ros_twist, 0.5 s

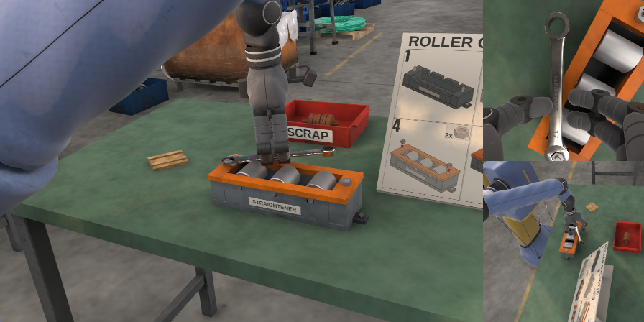R 676 -171 932, 9 -1 -100, -78 -63 -6, 18, tips 0 -26 162, 15 15 160, -15 15 160. Base. Camera 63 -713 1306, 63 65 -42, 69 -72 -8

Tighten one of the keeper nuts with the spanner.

twist: {linear: {x: -0.011, y: -0.007, z: 0.000}, angular: {x: 0.00, y: 0.00, z: -0.13}}
gripper: {position: 0.003}
thumb: {thumb_x: 0.000, thumb_y: 0.006, thumb_z: -0.003}
index: {index_x: 0.000, index_y: 0.000, index_z: 0.000}
middle: {middle_x: 0.000, middle_y: 0.000, middle_z: 0.000}
cmd_vel: {linear: {x: 0.000, y: 0.000}, angular: {z: 0.000}}
